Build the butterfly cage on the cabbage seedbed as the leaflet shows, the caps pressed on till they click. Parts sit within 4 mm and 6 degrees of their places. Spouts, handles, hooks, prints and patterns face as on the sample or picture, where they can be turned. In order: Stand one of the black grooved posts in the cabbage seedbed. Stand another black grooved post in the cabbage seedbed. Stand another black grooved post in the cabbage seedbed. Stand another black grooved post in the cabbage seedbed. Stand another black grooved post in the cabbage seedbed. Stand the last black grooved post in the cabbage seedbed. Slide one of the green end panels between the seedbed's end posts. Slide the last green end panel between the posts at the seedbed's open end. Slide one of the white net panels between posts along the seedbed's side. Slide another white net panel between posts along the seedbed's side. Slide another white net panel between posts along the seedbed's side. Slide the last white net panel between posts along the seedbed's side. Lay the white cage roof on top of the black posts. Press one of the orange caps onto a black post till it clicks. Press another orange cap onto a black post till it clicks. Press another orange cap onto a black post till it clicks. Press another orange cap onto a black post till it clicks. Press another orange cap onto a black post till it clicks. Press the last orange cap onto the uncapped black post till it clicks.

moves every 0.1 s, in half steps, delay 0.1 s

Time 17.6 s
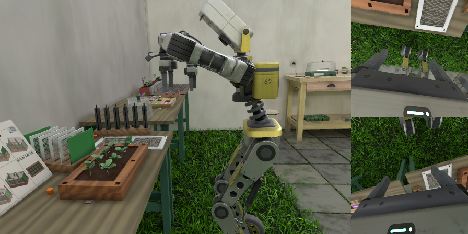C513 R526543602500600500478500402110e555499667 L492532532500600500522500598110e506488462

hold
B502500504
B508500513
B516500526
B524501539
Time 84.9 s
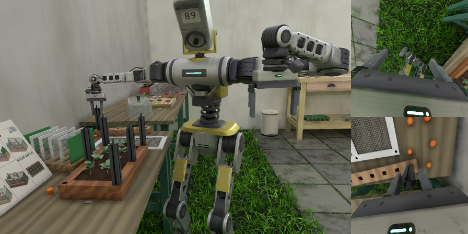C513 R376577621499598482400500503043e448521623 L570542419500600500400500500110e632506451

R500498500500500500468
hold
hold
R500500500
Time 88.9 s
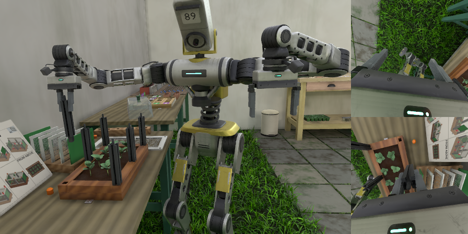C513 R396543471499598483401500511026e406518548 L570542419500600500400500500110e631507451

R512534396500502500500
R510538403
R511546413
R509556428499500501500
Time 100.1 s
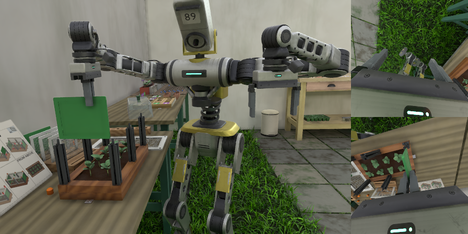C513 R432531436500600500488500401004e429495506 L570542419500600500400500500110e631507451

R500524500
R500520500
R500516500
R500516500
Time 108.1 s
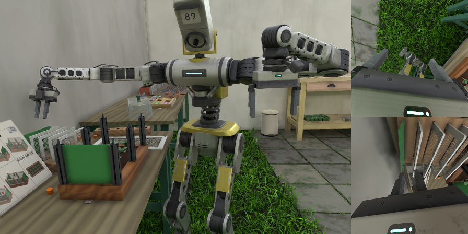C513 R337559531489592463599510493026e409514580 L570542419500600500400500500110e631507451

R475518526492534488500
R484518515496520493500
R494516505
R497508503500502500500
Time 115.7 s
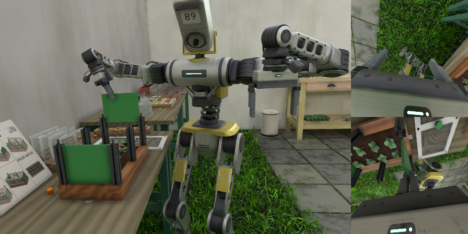C513 R427542532542591496512499599004e421509602 L570542419500600500400500500110e631507451

R500556500
R500556500
R500554500
R500554500
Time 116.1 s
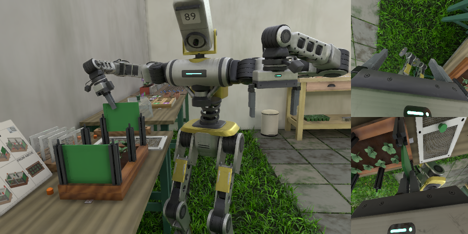C513 R427553532542591496512499599004e423508604 L570542419500600500400500500110e631507451

R499556501
R499554501
R500546500e496508496
R500538500
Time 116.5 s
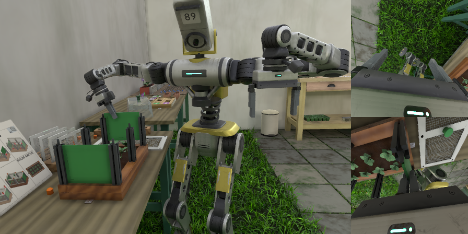C513 R427565532542591496512499599004e423507604 L570542419500600500400500500110e631507451

R500530500
R500524500
R500512500
hold
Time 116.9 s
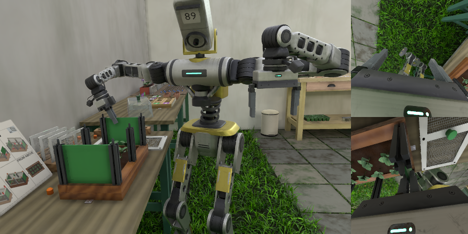C513 R427570532541591496512500599004e423508603 L570542419500600500400500500110e631507451

hold
R500506500
R500502500500500500522
hold
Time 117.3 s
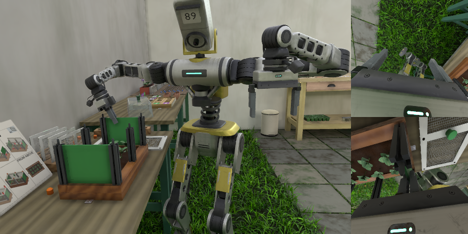C513 R427570532541591496512499599009e423508603 L570542419500600500400500500110e631507451

R500498500
hold
hold
hold
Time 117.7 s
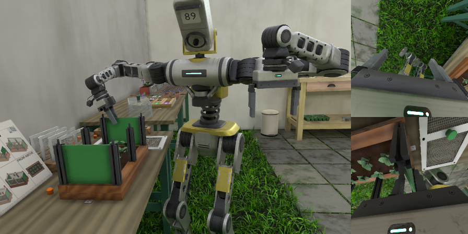C513 R427570532541591496512499599026e423508603 L570542419500600500400500499110e631507451

hold
R500488500
R500474500
R500458500
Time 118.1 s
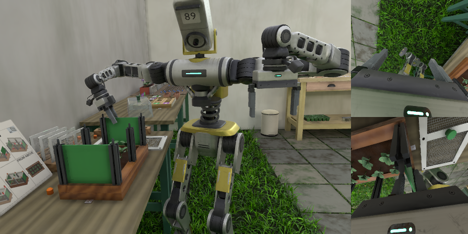C513 R427568532541591495512500599026e423508603 L570542419500600500400500500110e631507451

R497448500500498500500
R485440492496488504500
R468438484491476508500
R447456473488462514500
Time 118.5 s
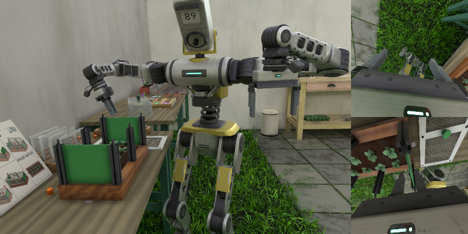C513 R425557531539592496506502600026e423508603 L570542419500600500400500500110e631507451

R432478465484452518500
R426498462482446519500
R426508462484444521500
R426514462487444521500
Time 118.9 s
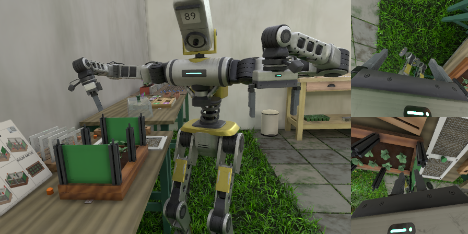C513 R411553524529596497470512595026e416511595 L570542419500600500400500500110e631507451

R423514462489442521500
R423514462491442520500
R423514462492442518500
R425516464494442520500
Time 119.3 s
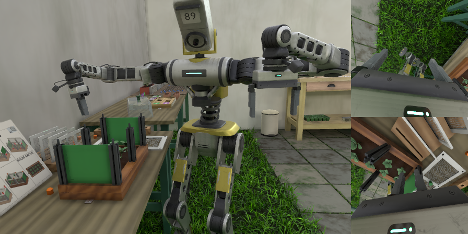C513 R395555516516599499432512572026e411515584 L570542419500600500400500500110e631507451

R426520462495442521500
R432524465498448518500
R443528471500456514500
R461528482500470511500
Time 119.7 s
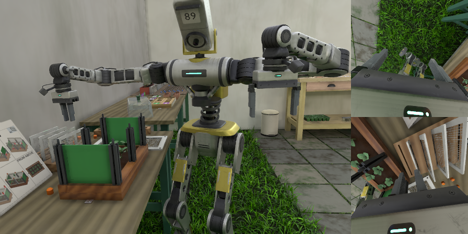C513 R380560508504600501408504540026e408518573 L570542419500600500400500500110e631507451

R480526491498484507500
R492516497500494503500
R496506498
hold
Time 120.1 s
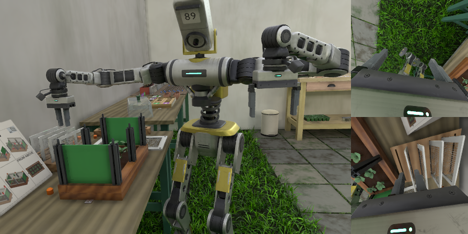C513 R376564506500600501404500529026e407519570 L570542419500600500400500499110e631507451

R500500500
hold
hold
R501510499
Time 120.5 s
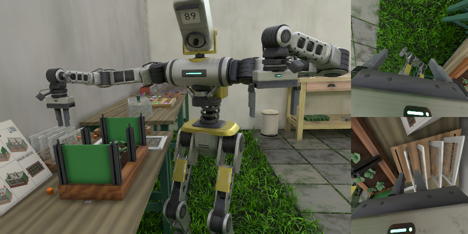C513 R376564506500600501404500529026e407519570 L570542419500600500400500499110e631507451

R503522500499498501500
R503538500
R500550500
R500556500
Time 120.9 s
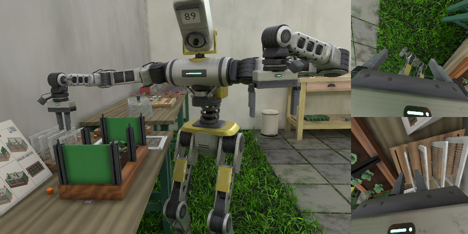C513 R376570506500600500404500529026e407520571 L570542419500600500400500500110e631507451

R500554500
R500542500
R500528500
R500514500
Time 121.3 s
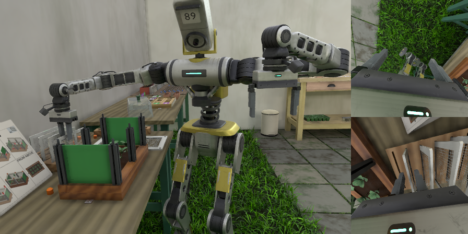C513 R376580506500600500404500529026e408523571 L570542419500600500400500500110e631507451

hold
hold
R500500500499500499474
hold
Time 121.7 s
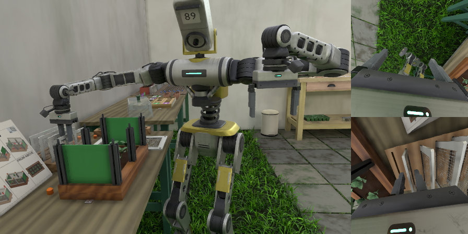C513 R376581506500600500404500529026e408523571 L570542419500600500400500500110e631507451

hold
hold
hold
hold
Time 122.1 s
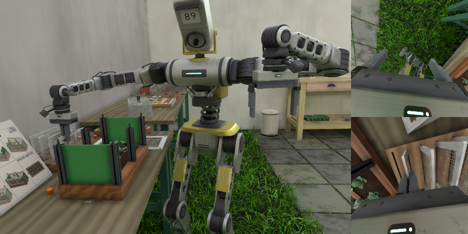C513 R376581506500600500404500529004e408523571 L570542419500600500400500500110e631507451

R500486500
R500470500
R500454500
R500446500
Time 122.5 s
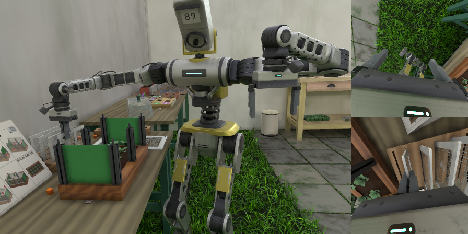C513 R376577506500600499404500529004e408522571 L570542419500600500400500500110e631507451

R500436500e496478496
R501428499e497480494
R507414493e496484487
R513404488e495486477
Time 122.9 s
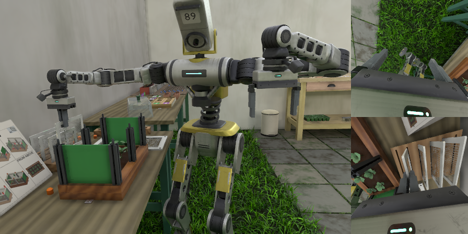C513 R377563506500600499404500529004e407519571 L570542419500600500400500500110e631507451

R523398481e492480469
R535402473501498501500
R548410463501496501500
R556422455501494499500e497460456 Le500502500
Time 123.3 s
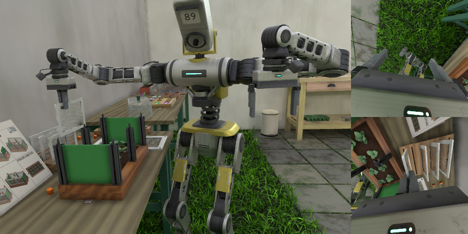C513 R382542501499600500404499528004e406515565 L570542419500600500400500500110e631507451

R567434448500494497500e500448456
R572442443500496500500e504448458
R577452439500494500500e507448452
R578458437500494500500e511446454
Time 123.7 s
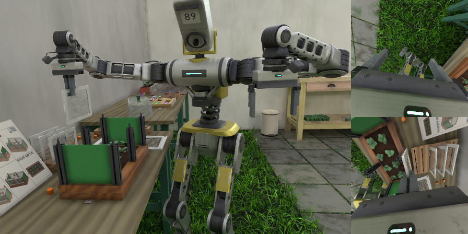C513 R397528490500600500403500524004e406506556 L570542419500600500400500500110e631508451

R581466437499494499500e515444455
R583474436499494499500e521440453
R584482435499494499500e527438450
R584490432500494500500e530448444
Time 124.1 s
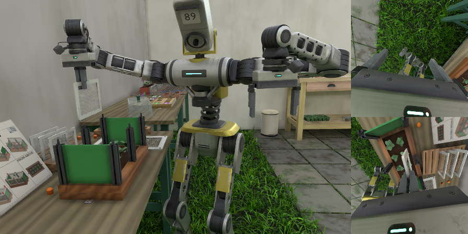C513 R412522478500600500402500520004e409493545 L570542419500600500400500500110e631508451

R584500432500494500500e529468437
R585508433499494499500e529482434
R583516436499494499500
R578520437500494500500
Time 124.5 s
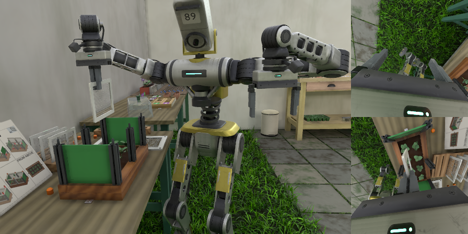C513 R433522462500600500401500515004e416485532 L570542419500600500400500500110e631508451

R572526443500494500500
R564530451
R543528467497498500500
R522524482497498500500
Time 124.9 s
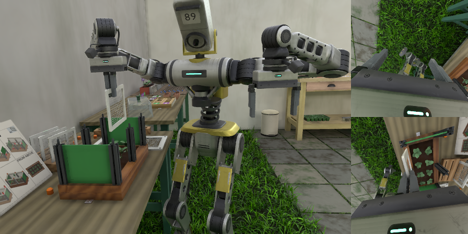C513 R446527452500600500401500512004e423485519 L570542419500600500400500500110e631508451

R506516495
R501508499
hold
hold
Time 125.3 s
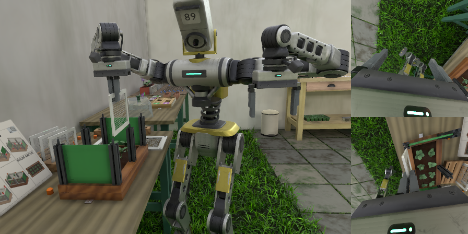C513 R449530449500600499401500511004e423487517 L570542419500600500400500500110e631508451

hold
R499508499
R499516499503500500500
R500522500
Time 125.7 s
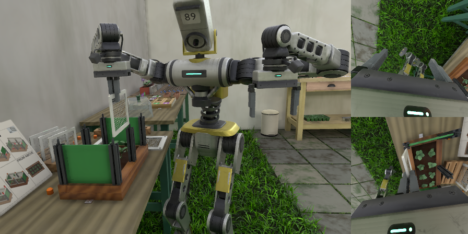C513 R449531449500600499401500511004e423487517 L570542419500600500400500500110e631508451

R500522500
R500522500
R500518500
R500516500
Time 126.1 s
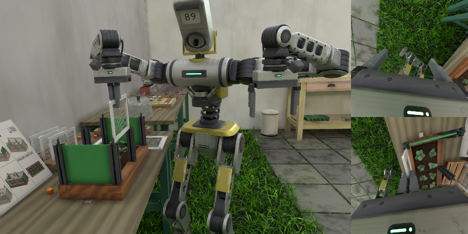C513 R449536449500600500401500511004e423489516 L570542419500600500400500500110e631508451

R500516500
hold
R500504500
hold
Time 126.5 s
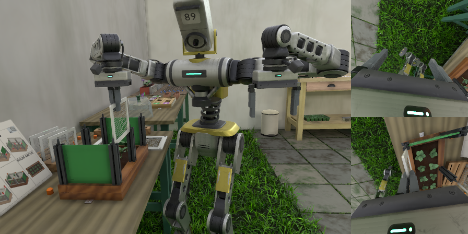C513 R449539449500600500401500511004e422490516 L570542419500600500400500500110e631508451

hold
R500512500
R500528500
R500542500
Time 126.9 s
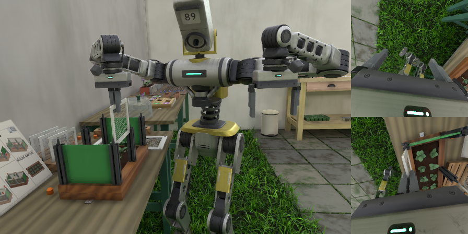C513 R449540449500600500401500511004e422491516 L570542419500600500400500500110e631508451

R500550500
R500556500
R500558500
R500558500e494518500
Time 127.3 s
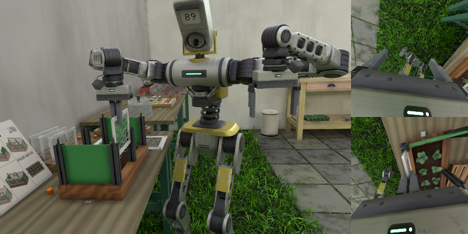C513 R449550449500600500401500511004e421495516 L570542419500600500400500500110e631508451

R500556500
R500554500
R501554501
R500546500
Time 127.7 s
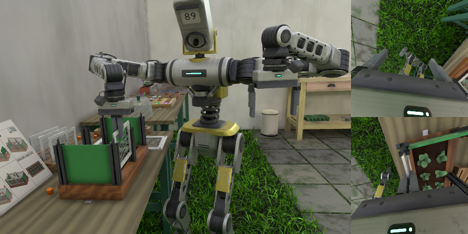C513 R449563449500600500401500511004e420500515 L570542419500600500400500500110e631507451

R500538500
R500530500
R500524500
R500512500
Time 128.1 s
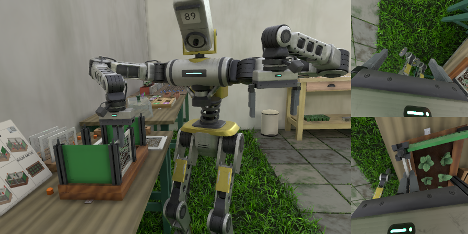C513 R449571449500600500401500511004e419504514 L570542419500600500400500500110e631507451

hold
hold
R500506500
R500502500500500500522
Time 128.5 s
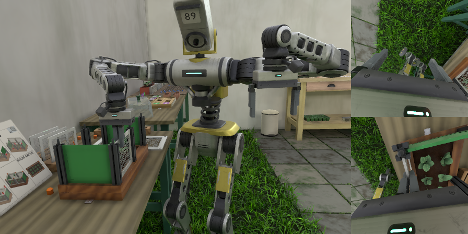C513 R449571449500600500401500511004e420504514 L570542419500600500400500500110e631507451

R500500500
hold
hold
hold
